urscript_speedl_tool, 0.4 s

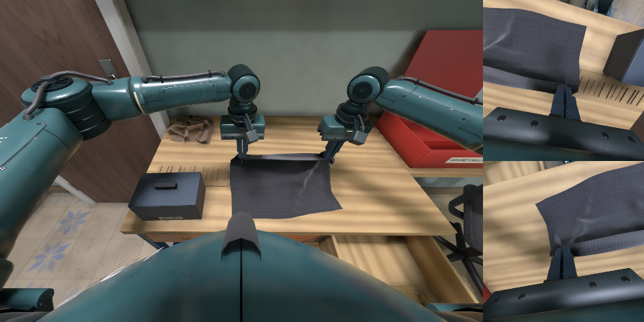R 264 374 354, -1 100 -2, -100 -1 -1, 2. L 3 372 357, 0 100 -1, -100 0 -1, 2. Base. Head 0 49. Camera 1296, 0 75 66, 100 0 0

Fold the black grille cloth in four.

speedl(in_tool([-0.091, -0.001, 0.050, 0.01, -0.13, 0.00]), a=5) # right
rq_move(255) # right
speedl(in_tool([-0.090, 0.000, 0.051, 0.00, -0.13, 0.01]), a=5) # left
rq_move(255) # left
set_base([0.000, 0.000, 0.000])
set_head([0.00, 0.00])
